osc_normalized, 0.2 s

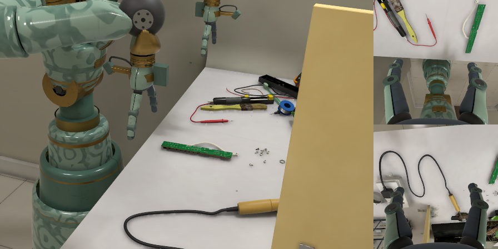R 349 -352 199, 0 0 -100, 0 100 0, 83, tips 0 -49 96, 0 49 97. L 356 30 208, 0 0 -100, 0 -100 0, 83, tips 0 50 96, 0 -49 97. Camera 591 -924 528, -25 84 -48, 95 30 4

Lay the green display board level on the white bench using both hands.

[-0.007, 0.036, -0.025, 0.000, 0.000, 0.000, -0.77, 0.000, 0.050, -0.006, 0.000, -0.069, -0.019, 0.011, -0.018, -0.029, 0.000, 0.000, 0.000, -0.76, 0.000, -0.056, -0.006, 0.000, 0.069, -0.019]
